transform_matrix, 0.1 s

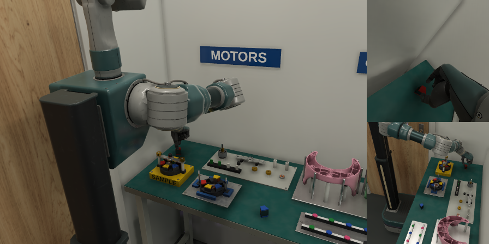R 574 108 47, 4 2 -100, 96 29 4, 18, tips 15 24 124, 15 70 125, 6 43 74, -10 40 66, -21 39 60. Base. Camera -541 -541 737, 80 44 -41, 46 -89 -7
matrix: -0.287 0.957 0.037 0.574 0.958 0.286 0.016 0.108 0.005 0.041 -0.999 0.047; gripper: 0.018; thumb: 0.015 0.024 0.124; index: 0.015 0.070 0.125; middle: 0.006 0.043 0.074; ring: -0.010 0.040 0.066; little: -0.021 0.039 0.060
base: 0.000 0.000 0.000

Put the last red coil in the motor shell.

matrix: -0.285 0.958 0.039 0.575 0.958 0.285 0.016 0.108 0.005 0.042 -0.999 0.034; thumb: 0.015 0.025 0.124; middle: 0.006 0.044 0.074; little: -0.021 0.039 0.059
